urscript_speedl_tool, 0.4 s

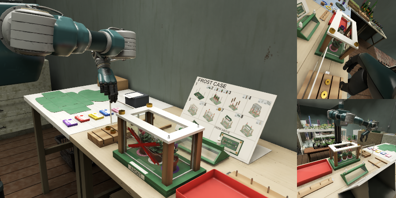R -163 360 1131, 1 100 0, 38 0 -92, 33, tips 14 23 124, 23 71 125, 6 71 125, -10 40 66, -22 39 60. Base. Camera 565, 0 30 95, 100 -1 0

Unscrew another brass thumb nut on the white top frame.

speedl(in_tool([0.000, 0.081, -0.076, 0.01, -0.01, 1.94]), a=5)
rq_move(165)
set_thumb([0.000, 0.000, 0.000])
set_index([0.000, 0.002, 0.000])
set_middle([0.000, 0.000, 0.000])
set_ring([0.000, 0.000, 0.000])
set_little([0.000, 0.000, 0.000])
set_base([0.000, 0.000, 0.000])
